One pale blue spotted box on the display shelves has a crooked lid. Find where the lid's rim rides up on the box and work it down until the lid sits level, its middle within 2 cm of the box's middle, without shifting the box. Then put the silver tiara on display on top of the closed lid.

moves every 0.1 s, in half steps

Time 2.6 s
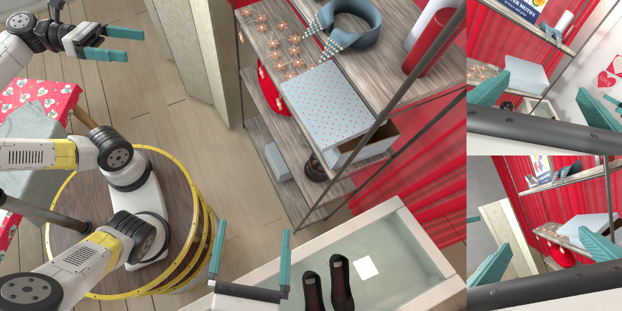C565 R499640275515507599599507485110e408616238 L428629386599510487491466406110e324632315

R497498500 L497500500
L506504503
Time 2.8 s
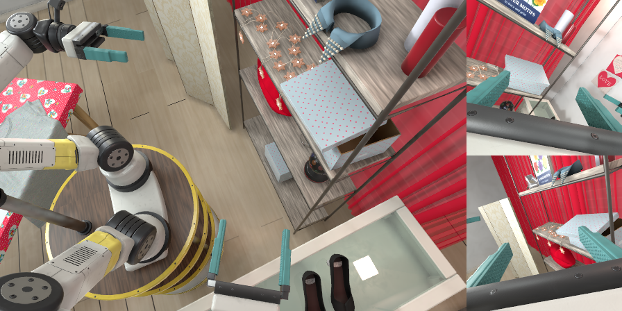C565 R499640275515507599599507485110e408616238 L428629386599510487491466406110e324632315

L518512504503502503500
L537526506506506506500
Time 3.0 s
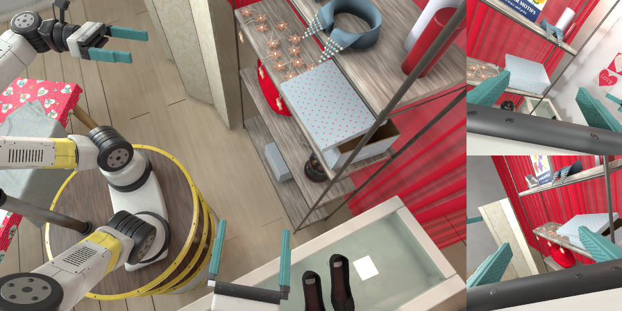C565 R499640275515507599599507485110e408616238 L431631386598512486491467406110e325631317

R497500503 L555538510508508506500
L571548512510508507500
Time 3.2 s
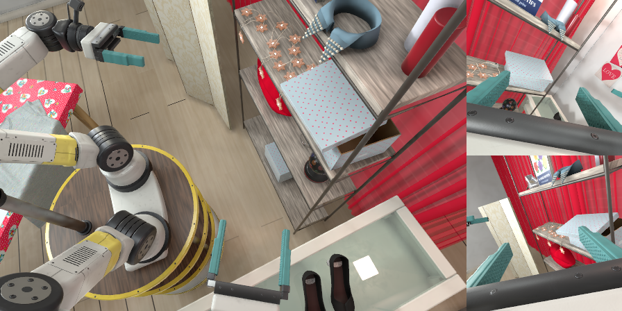C565 R499640275515507599599507485110e408616238 L438636387597515483488470405110e326628322

L580554514511508509500
L585556512513510510500
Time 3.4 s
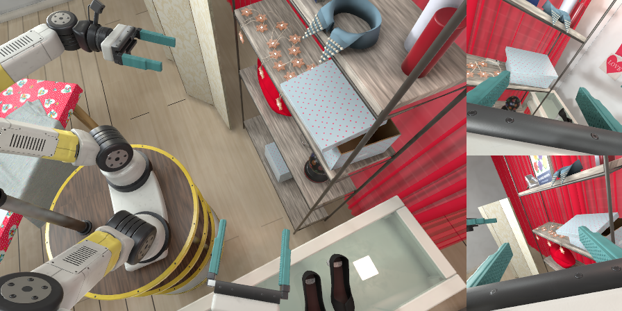C565 R499640275515507599599507485110e408616238 L448642389596520481486474404110e330623329

L585558512511510511500
L585558515513510510500
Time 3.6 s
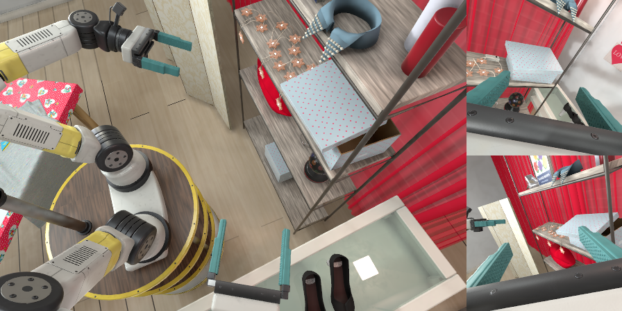C565 R499640275515507599599507485110e408616238 L458648390594525477483477404110e336618338

R497498500 L585556515511510509500
L585556515511510509500
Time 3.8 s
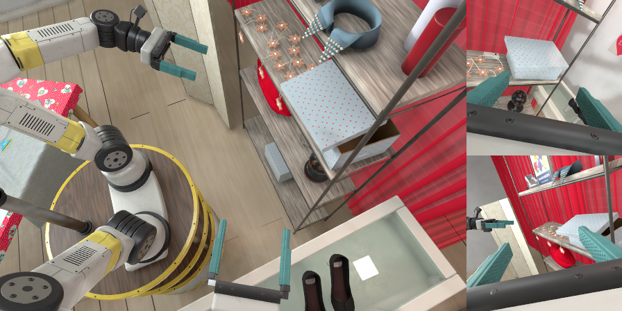C565 R499640275515507599599507485110e408616238 L468655392592529474480481404110e343614346

L585556515513508510500
L585556512513508510500
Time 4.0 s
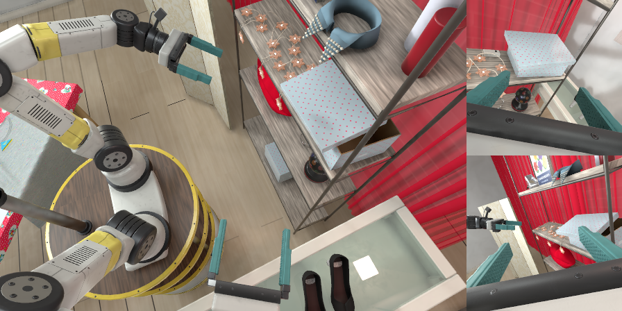C565 R499640275515507599599507485110e408616238 L477661393590534473477485404110e352610354

L585556512513510510500
L585556515513510510500
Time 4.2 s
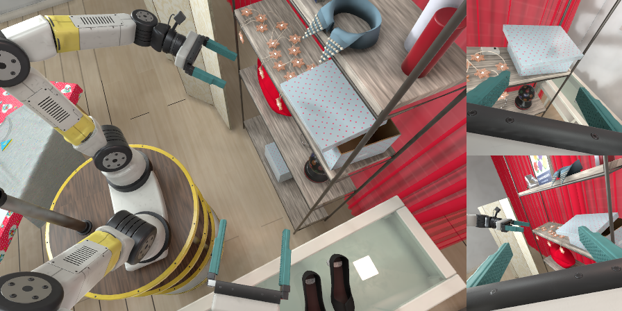C565 R499640275515507599599507485110e408616238 L487668394587540471473488404110e362608362

L585556515511508509500
L585554515511508509500
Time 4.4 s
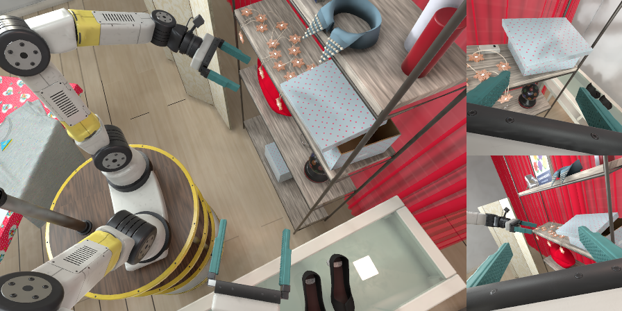C565 R499640275515507599599507485110e408616238 L497674396584544469470491405110e372608368

L585554515513510510500
L585552512513510510500
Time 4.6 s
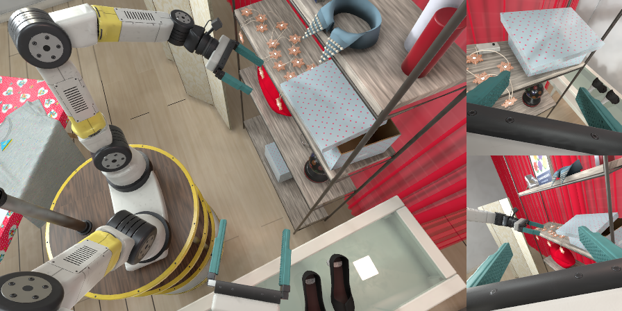C565 R499640275515507599599507485110e408616238 L507681397581549468466494406110e383609374

L585550507511508509500
L581540497510508507500
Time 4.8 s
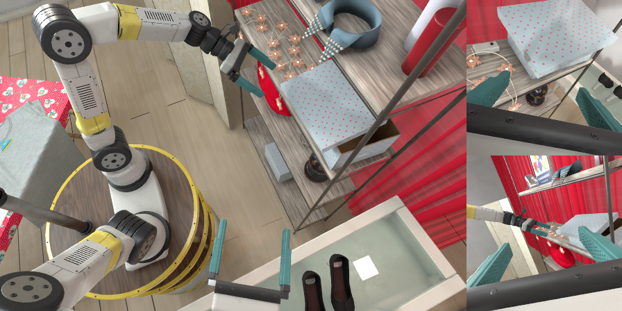C565 R499640275515507599599507485110e408616238 L516686398578553467463497407110e393611378

L574530487508506506500
L558518485507504504500
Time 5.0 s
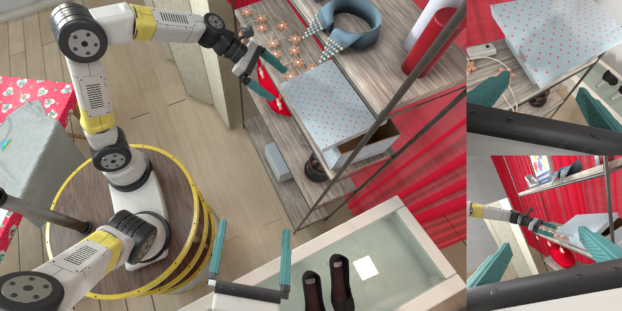C565 R499640275515507599599507485110e408616238 L524689396576556466461498408110e401613381

L540510486506502503500
L518504493
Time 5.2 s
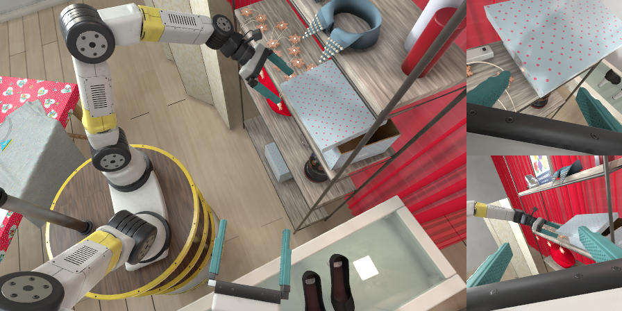C565 R499640275515507599599507485110e408616238 L528690395575558467460500408110e405614381

hold
L499498501
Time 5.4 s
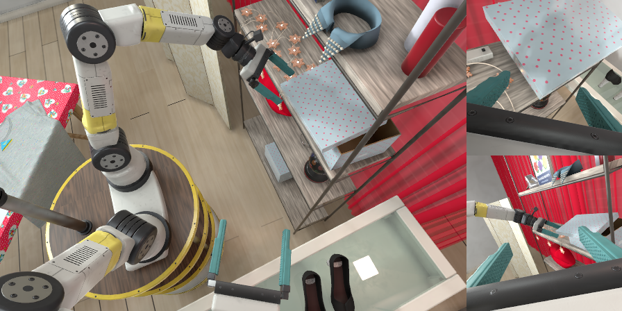C565 R499640275515507599599507485110e408616238 L528690394575557467460500408110e405614381

hold
hold
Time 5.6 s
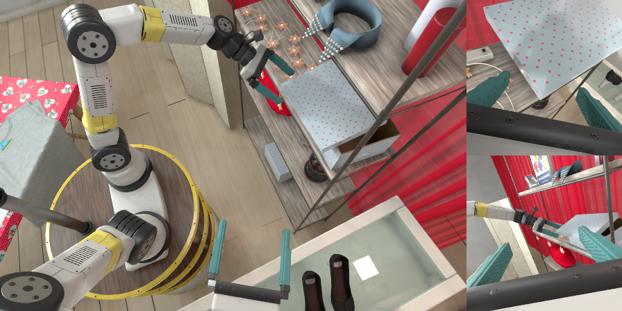C565 R499640275515507599599507485110e408616238 L529690394575557467460500408110e405614381

hold
L496498501
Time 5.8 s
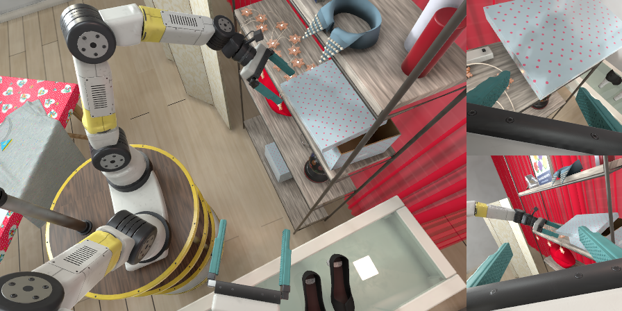C565 R499640275515507599599507485110e408616238 L529690394575557467460500408110e405614381

L493496501
hold
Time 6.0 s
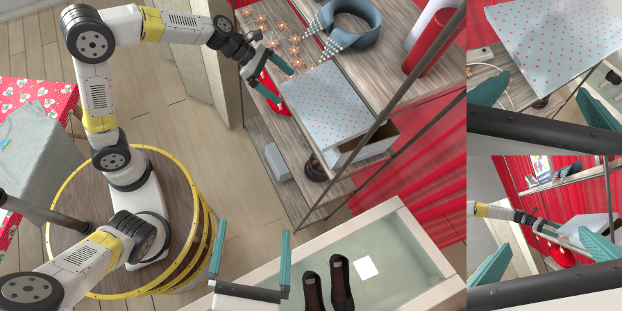C565 R499640275515507599599507485110e408616238 L528690395575557467460500408110e405614381

hold
hold
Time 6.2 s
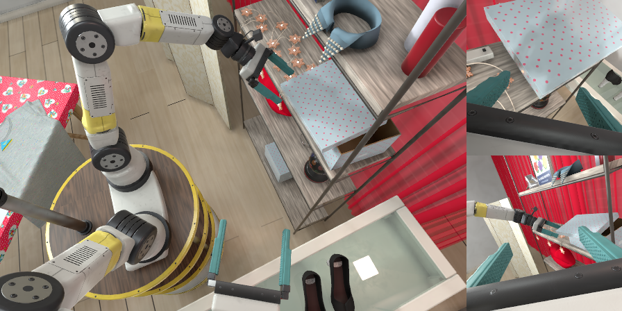C565 R499640275515507599599507485110e408616238 L528690395575557467460500408110e405614381

L510498496
L523498489
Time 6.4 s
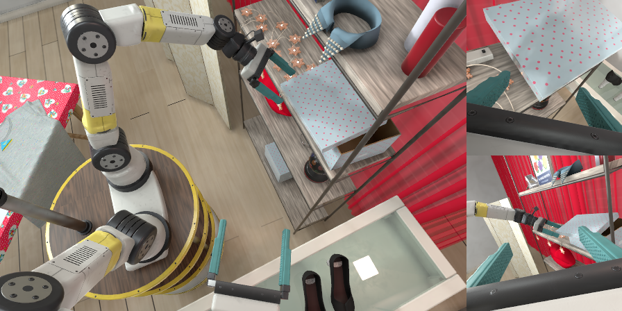C565 R499640275515507599599507485110e408616238 L530690394575557467460500408110e405614381

L531500486500502500500
L534498486
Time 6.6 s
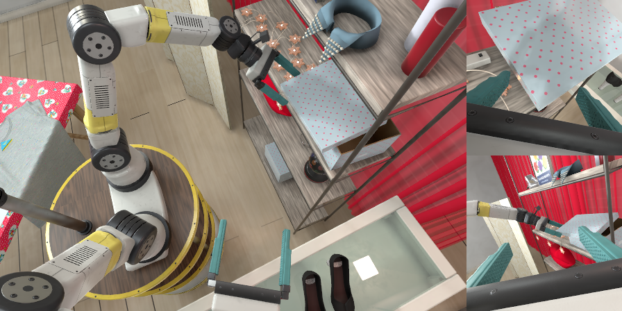C565 R499640275515507599599507485110e408616238 L534690392575558467459500409110e408615382

L535496488500504500500
L534496489500504500500
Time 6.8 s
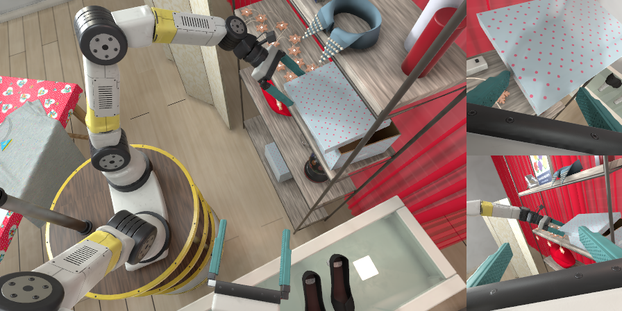C565 R499640275515507599599507485110e408616238 L538690391574558466458500409110e412617382

L534496492500504500500
L533496490499504499500
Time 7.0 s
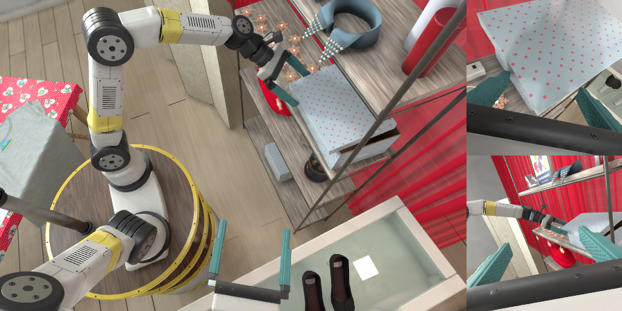C565 R499640275515507599599507485110e408616238 L542689390573558464457500410110e415618382

L527496493500504497500
L523496495
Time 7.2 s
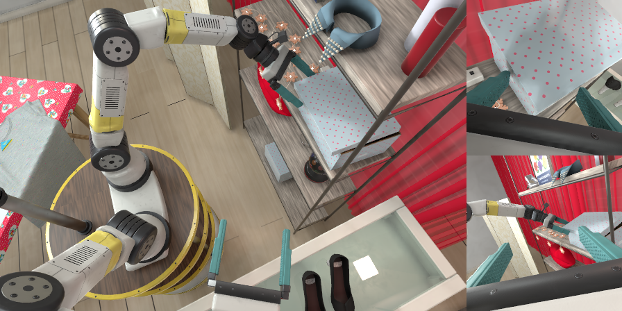C565 R499640275515507599599507485110e408616238 L545689389573557463455500411110e418620383

L518498496500500500500
L514498497
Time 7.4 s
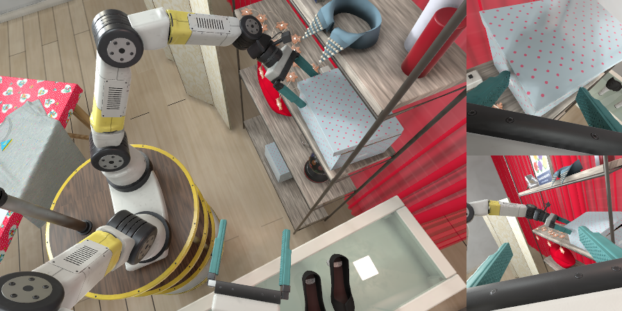C565 R499640275515507599599507485110e408616238 L547689389573558463455500411110e420620383

L509496497
hold
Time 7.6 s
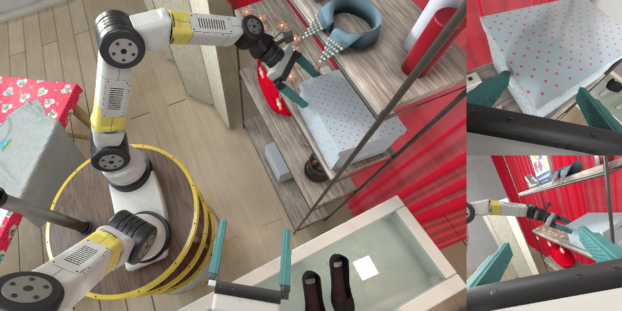C565 R499640275515507599599507485110e408616238 L548689389573557463455500410110e421621383

hold
hold
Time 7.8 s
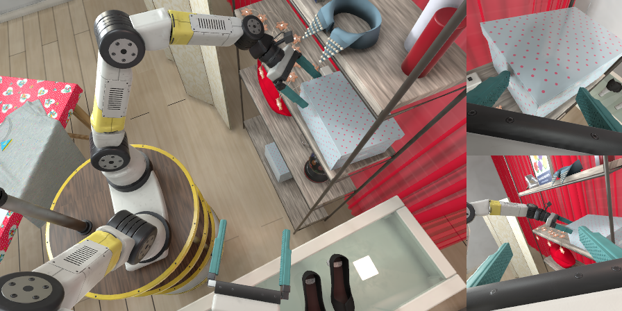C565 R499640275515507599599507485110e408616238 L548689389573557463456500410110e421621383

L486500508
L470498512
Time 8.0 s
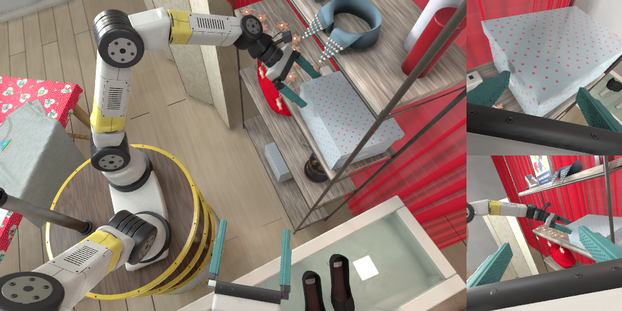C565 R499640275515507599599507485110e408616238 L547689390573557464456500410110e420621383

L446496511
L426494502
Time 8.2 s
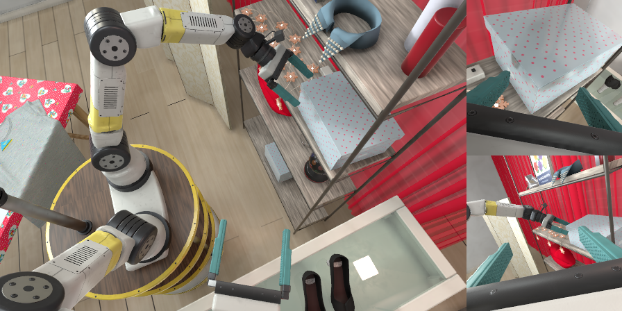C565 R499640275515507599599507485110e408616238 L540689390573557464456500410110e416619383

L420490475499498499500
L421490448497496497496
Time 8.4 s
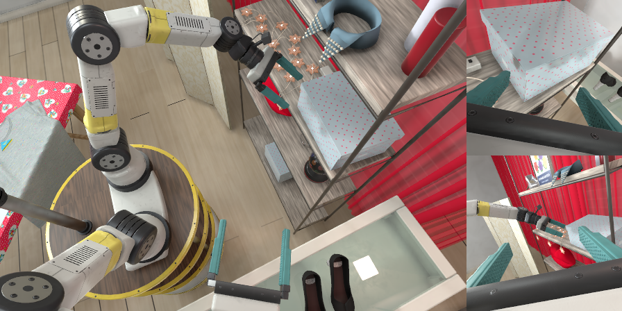C565 R499640275515507599599507485110e408616238 L534688388574557464456500410110e408615381

L424510440500496497500
L435536446500496497487
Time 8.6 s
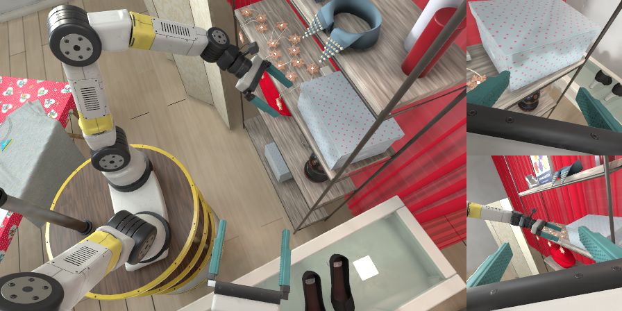C565 R499640275515507599599507485110e408616238 L524690380576555466458501409107e400612378

L458566466499498499500
L477590488499498499492
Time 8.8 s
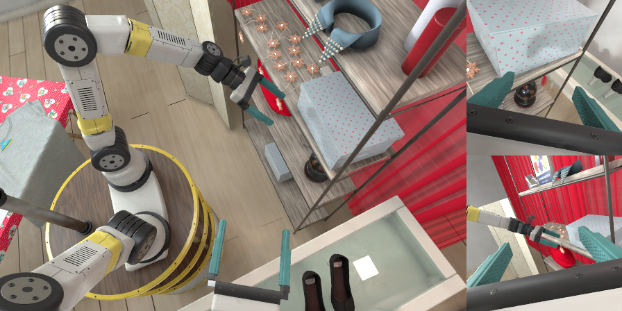C565 R499640275515507599599507485110e408616238 L520698377577554466459500409089e398611377

L487600498497498497500
L490602501497498497492
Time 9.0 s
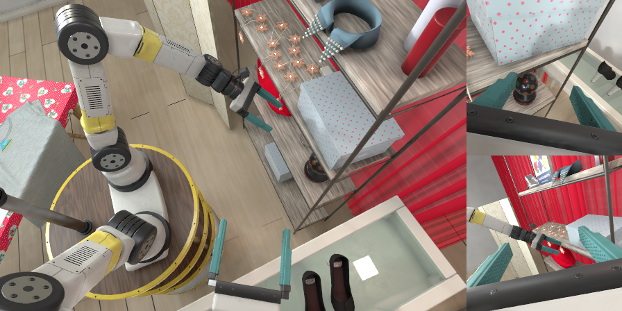C565 R499640275515507599599507485110e408616238 L519710377578553466460500408081e402613380

L493600504
L493600504500498497491
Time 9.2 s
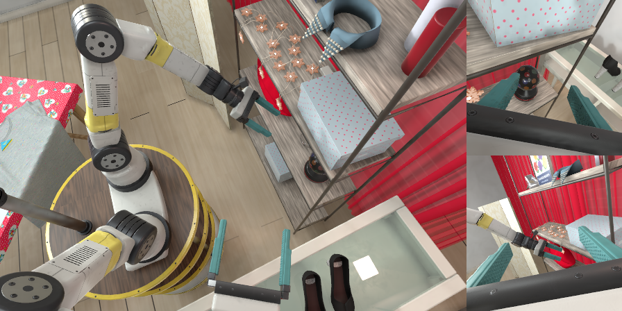C565 R499640275515507599599507485110e408616238 L519721377578552466461499408072e409616384

L493600504
L493600504500498497492
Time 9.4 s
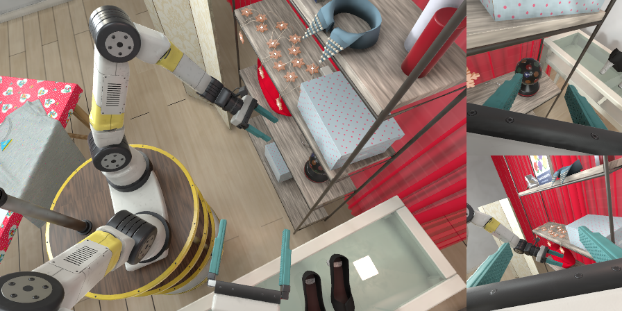C565 R499640275515507599599507485110e408616238 L518732377579552467461500408064e417621388

L493600504500498497500
L494600506500496497492
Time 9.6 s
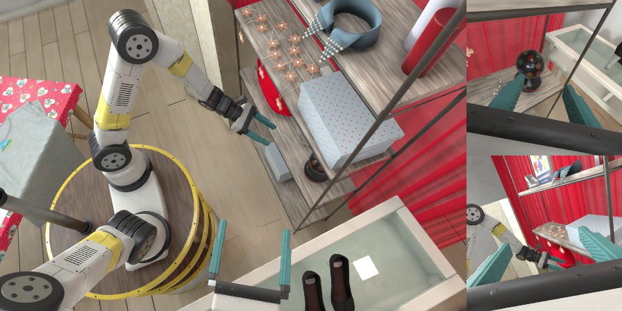C565 R499640275515507599599507485110e408616238 L518744378580551468462500407056e425627391

L499600507499496499500
L504598510499498499493
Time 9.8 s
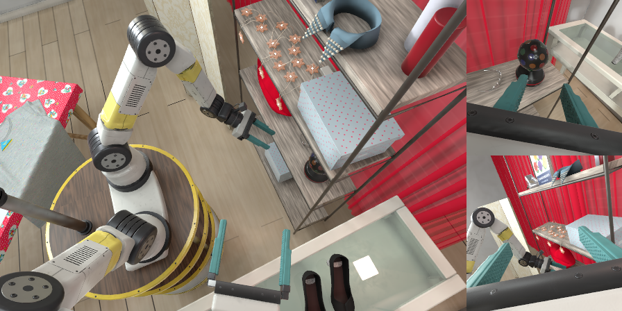C565 R499640275515507599599507485110e408616238 L518755379580550468463500407049e434635395

L513596516500498497500
L522594523500498497495
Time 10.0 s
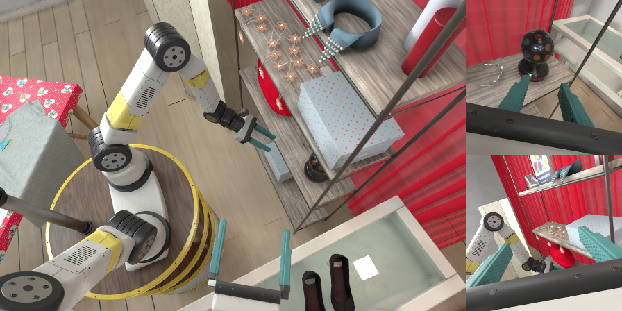C565 R499640275515507599599507485110e408616238 L520766381581550469464500407044e442644399

L535588530
L545580534500498500497
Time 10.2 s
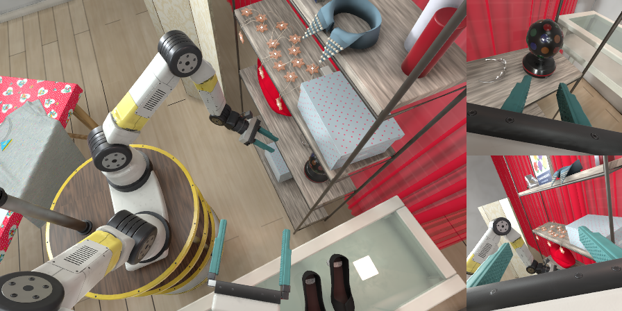C565 R499640275515507599599507485110e408616238 L525776384581549469464500407041e448654402

L555570542
L563560547
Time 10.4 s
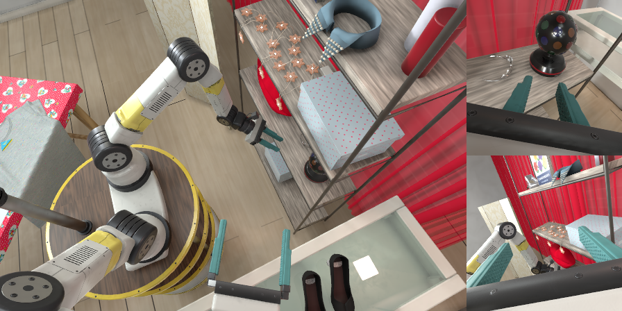C565 R499640275515507599599507485110e408616238 L530782388581549469464500407041e452663404

L569548550501498501500
L572540550
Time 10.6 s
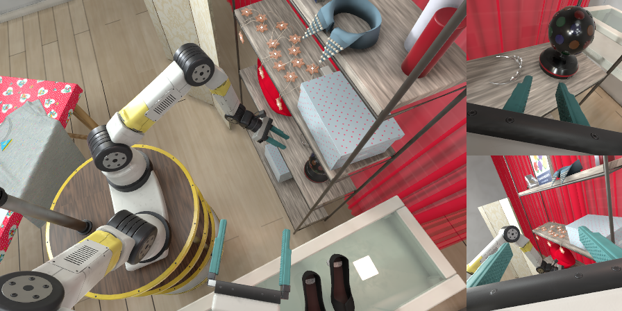C565 R499640275515507599599507485110e408616238 L540789394581550469465500406041e454670406

L570528549500500503500e523554500
L562520543500500503500
